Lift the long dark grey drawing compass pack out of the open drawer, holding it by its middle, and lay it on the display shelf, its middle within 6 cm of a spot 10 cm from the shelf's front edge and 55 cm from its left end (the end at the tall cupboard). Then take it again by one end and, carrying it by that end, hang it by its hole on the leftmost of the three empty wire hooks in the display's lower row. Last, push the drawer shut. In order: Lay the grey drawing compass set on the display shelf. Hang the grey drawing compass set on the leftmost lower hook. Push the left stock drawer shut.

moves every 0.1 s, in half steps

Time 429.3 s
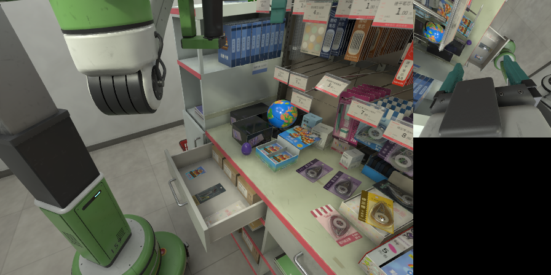C535 R545517400500600500467500406094e472487426

hold
R495506503500498500500
R486518512500496500500
R471538524500492500500
R456560538500488500500e442534522
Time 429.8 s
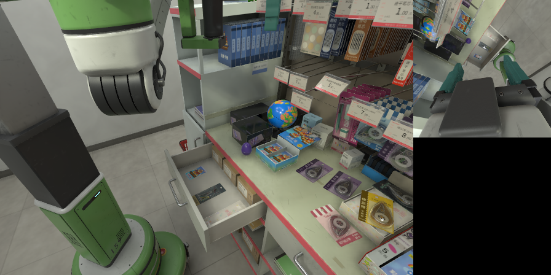C535 R542521402500600500470500405094e469489428

R445576546500484500500e426542524
R440584548500482500500e423548521
R441586543500482500500e424554518
R444590540500482500500e427554514
R445594536500480500500e433558510
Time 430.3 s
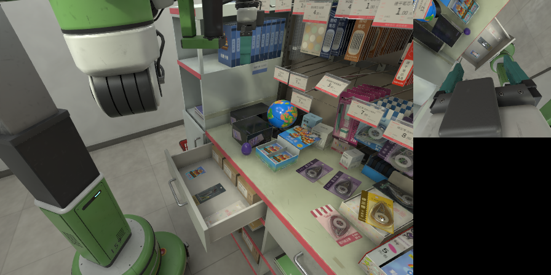C535 R526545415500600500487500401094e449502433

R448596531500480500497e435556505
R451598526500480500500e441556502
R454602523500482500495e442556500
R457604517500482500500e450560498
R460606512500480500500e458560496
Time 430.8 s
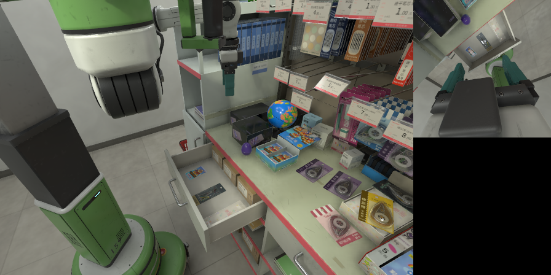C535 R514572421500600500504500400089e434517434

R465608507500480500500e462560495
R468608504500480500496e468558493
R469610499500482500500
R470610497500482500500
R470610495500480500500
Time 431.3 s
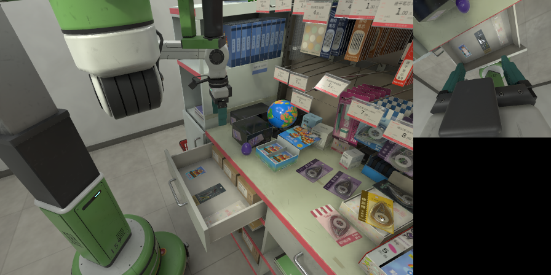C535 R506601421500600500521500402085e425534432

R472608496500480500496e476562485
R472610496500482500500e477560483
R472610496500482500500
R474610496500482500500
R474610496500484500497
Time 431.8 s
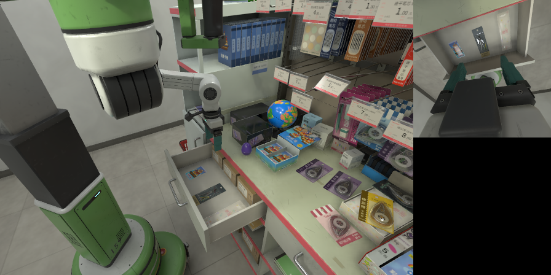C535 R499627420500600500536500407081e419551427

R476612495500486500500
R478612495500488500500
R479612497500488500500
R481612498502490500500e501554477
R481612498502492500500e505554476
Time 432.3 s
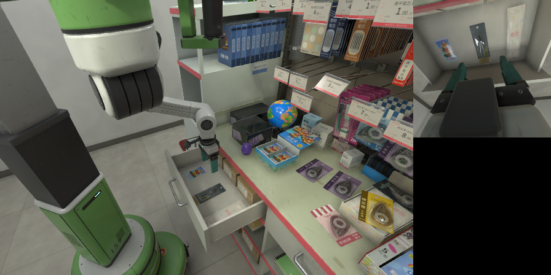C535 R493660419500600500547500412078e416568420

R485612497500494500500
R485610497
R487606497500498500500
R489588498
R494562499
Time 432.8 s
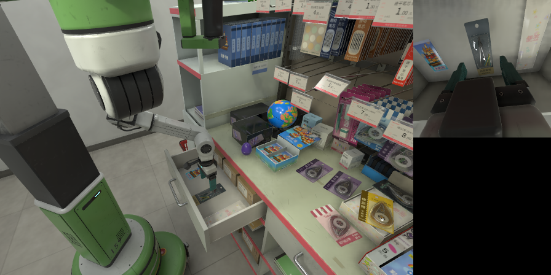C535 R490686419500600500549500413078e420582414

R496532501
R500512500
hold
hold
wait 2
R502510501500500500494
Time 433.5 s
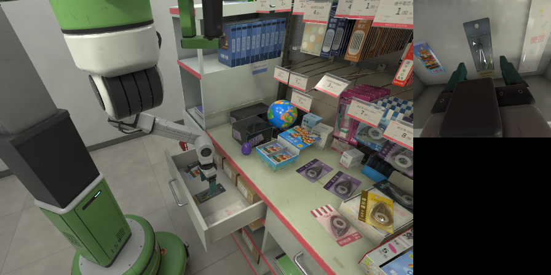C535 R490689419500600500549500413078e421584413

R505526503500500500486
R507546502
R509560502500502500483
R507554502
R502536501
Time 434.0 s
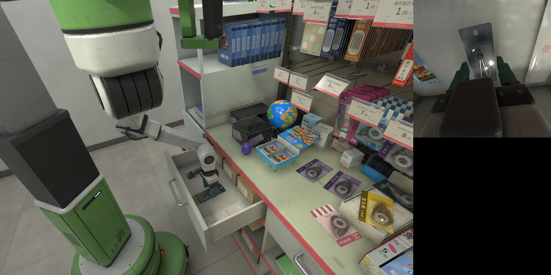C535 R491701420500600499548500412061e427590411

R500516500
hold
hold
R500500500500500500485
hold
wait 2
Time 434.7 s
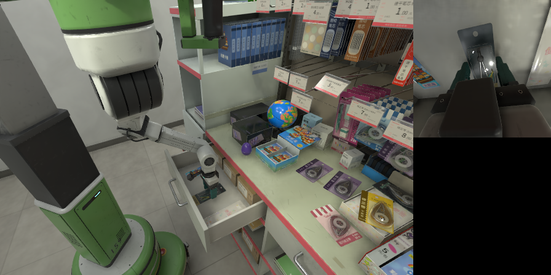C535 R491703420500600500548500412059e428592410

hold
hold
hold
hold
R503486497
R511468495
